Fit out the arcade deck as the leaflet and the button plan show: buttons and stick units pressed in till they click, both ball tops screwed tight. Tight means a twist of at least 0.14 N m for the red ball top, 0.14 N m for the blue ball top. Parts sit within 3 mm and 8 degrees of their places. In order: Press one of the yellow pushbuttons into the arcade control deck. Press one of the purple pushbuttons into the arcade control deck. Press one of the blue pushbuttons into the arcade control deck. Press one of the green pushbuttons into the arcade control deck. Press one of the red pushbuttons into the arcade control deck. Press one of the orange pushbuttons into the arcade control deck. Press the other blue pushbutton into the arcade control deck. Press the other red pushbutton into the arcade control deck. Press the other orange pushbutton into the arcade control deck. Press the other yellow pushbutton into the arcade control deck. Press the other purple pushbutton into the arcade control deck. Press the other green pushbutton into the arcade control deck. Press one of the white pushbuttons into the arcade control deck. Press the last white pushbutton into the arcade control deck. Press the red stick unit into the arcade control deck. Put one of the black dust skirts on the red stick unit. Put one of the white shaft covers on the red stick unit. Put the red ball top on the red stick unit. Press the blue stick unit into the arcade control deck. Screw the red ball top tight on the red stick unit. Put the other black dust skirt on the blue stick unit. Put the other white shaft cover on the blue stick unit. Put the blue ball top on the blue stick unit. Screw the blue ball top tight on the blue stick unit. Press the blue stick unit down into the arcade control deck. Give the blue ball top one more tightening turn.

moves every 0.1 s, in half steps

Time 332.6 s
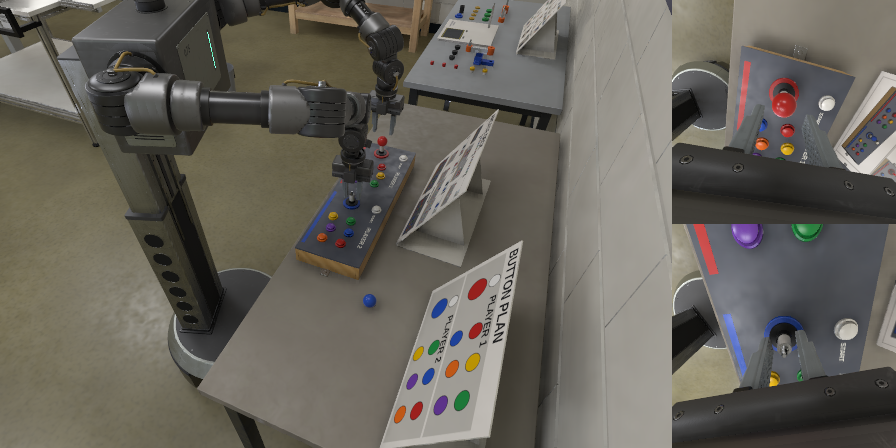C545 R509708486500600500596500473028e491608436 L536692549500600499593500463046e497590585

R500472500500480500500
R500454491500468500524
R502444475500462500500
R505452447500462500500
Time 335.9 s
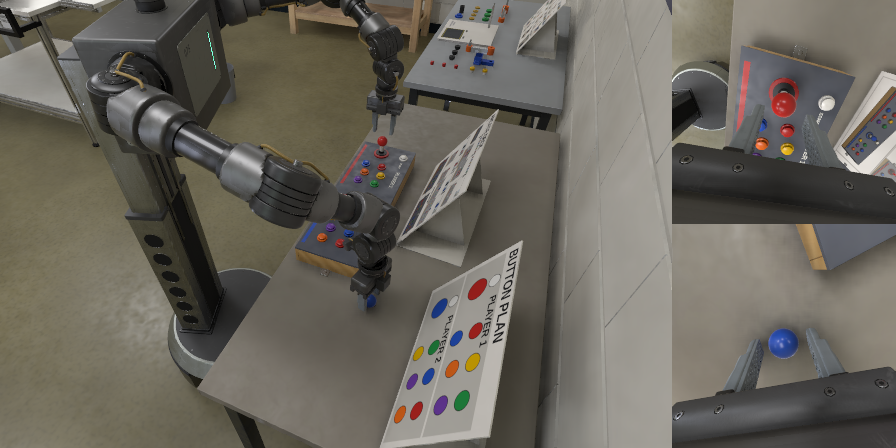C545 R519725404500600500560500580052e477615382 L536692549500600499593500463046e497590585

R500506500
hold
R500502500500500500460
R500500500500500500460
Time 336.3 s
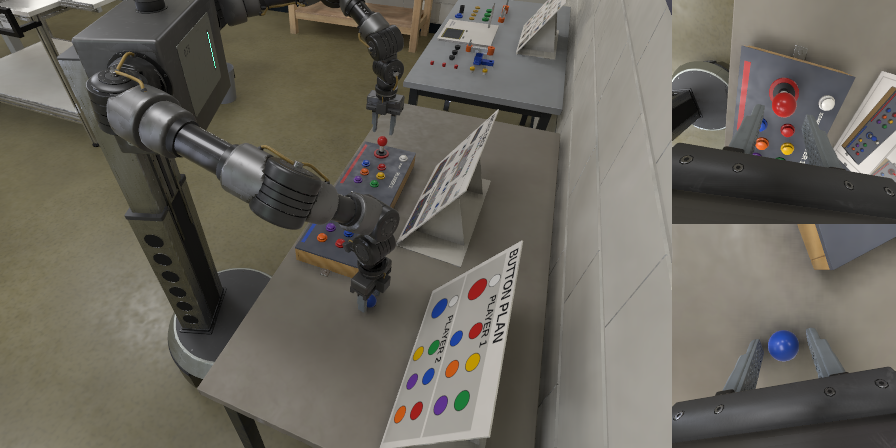C545 R519726404500600500560500580049e477616382 L536692549500600499593500463046e497590585

R500498500500500500460
R500498500500500500465
hold
hold
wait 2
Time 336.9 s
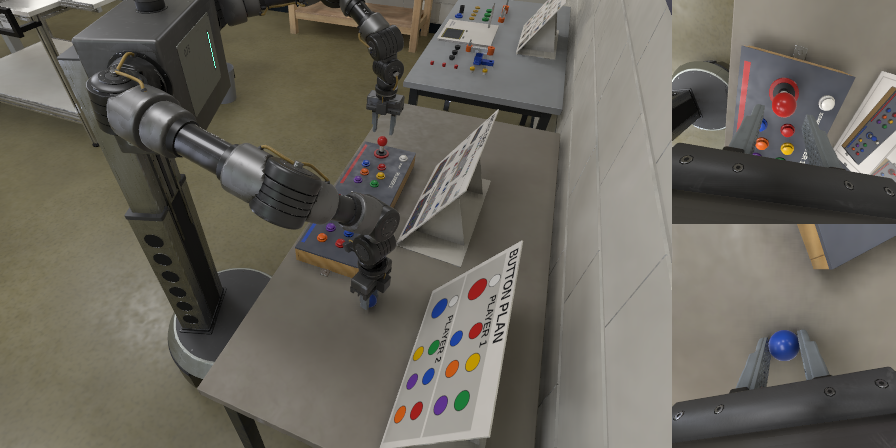C545 R519726404500600500560500580033e477616382 L536692549500600499593500463046e497590585

R498482501500486500500
R498458501500474500500
R499426507499466498500
R497404517500466500500
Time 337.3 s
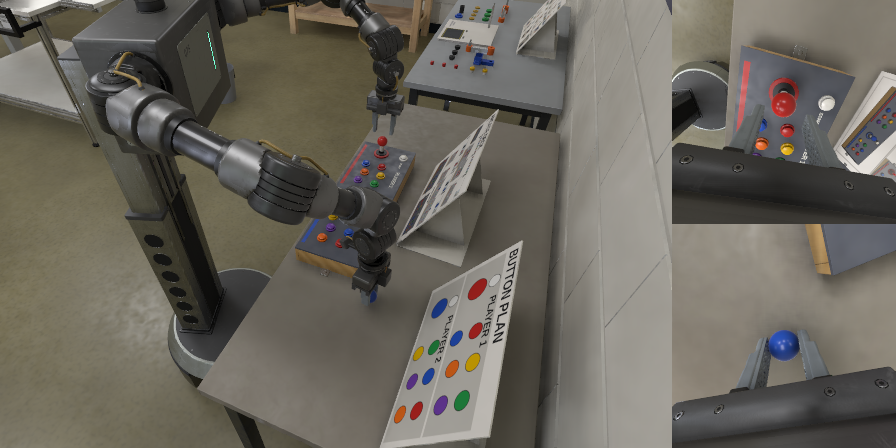C545 R519719404500600500549500587033e477610380 L536692549500600499593500463046e497590585

R495394537500464500500
R493396553501466502500e509418509
R490410575499466503500
R488426591499466503500
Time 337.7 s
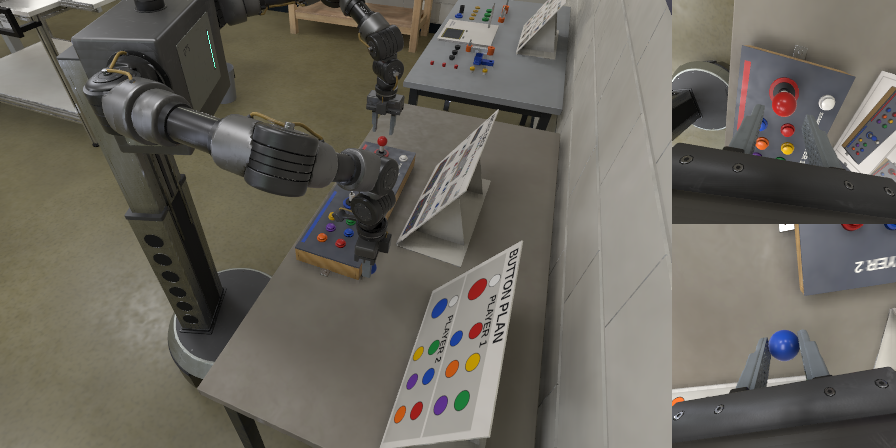C545 R518700413500600500528500596033e478595381 L536692549500600499593500463046e497590585

R485446605500464500500
R487458613500464500500
R485476614500466500500
R485486618500466500500
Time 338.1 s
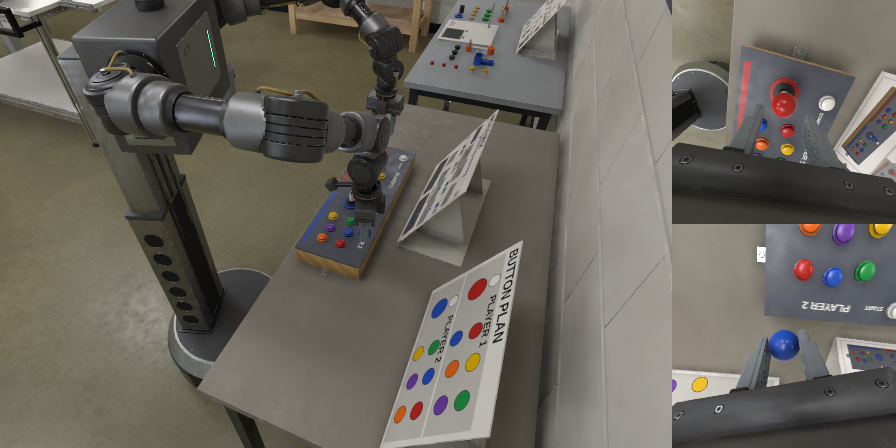C545 R515691434500600500505500600033e483589392 L536692549500600499593500463046e497590585

R483496619500466500500e530492592
R486502620501466502500
R485510618501466502500
R485514618502466499500
